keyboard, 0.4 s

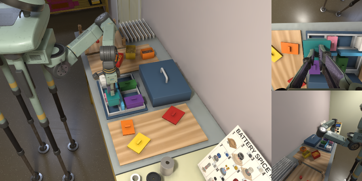R -130 928 931, 0 100 0, -29 0 96, 10. Base. Camera 1082, 0 70 71, 100 1 0

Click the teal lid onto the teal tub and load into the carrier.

> a3 f31 e1 x10
